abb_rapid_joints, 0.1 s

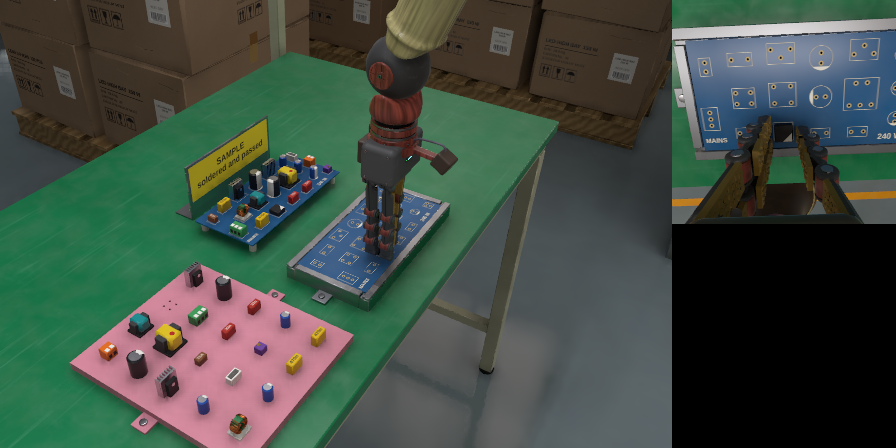R joints -4 46 32 78 0 24 -6, 630 45 53, 0 0 -100, 18 -98 0, 26. Torso joints 404. Camera 169 679 659, 53 -60 -60, -74 -67 1
MoveAbsJ [-4.3,46.3,31.6,78.2,-0.2,23.5,-5.7], vmax, fine, tool0;
g_MoveTo 25.7;
Set_torso [403.8];

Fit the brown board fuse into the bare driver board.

MoveAbsJ [-5.8,44.2,31.3,79.2,0.3,24.5,-0.6], vmax, fine, tool0;
g_MoveTo 18.7;
